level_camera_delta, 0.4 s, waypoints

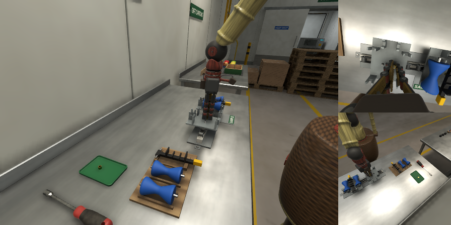R 185 334 672, 0 100 -1, 19 0 98, 6. Base. Camera 411, 1 44 90, 100 -3 0

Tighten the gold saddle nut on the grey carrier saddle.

R500498500501605499494 B500500500
